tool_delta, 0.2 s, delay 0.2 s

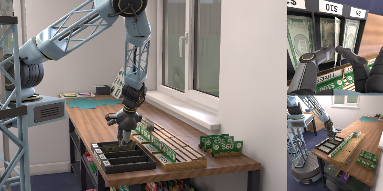R -102 478 1703, -23 90 36, -27 -42 87, 0, tips 0 -12 175, 30 125 157, 0 10 178, -30 125 157. Base. Camera 539, 0 15 99, 100 0 0

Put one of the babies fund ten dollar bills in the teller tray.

R500500498500500500513t500491501i500500501m500508501 B500500500
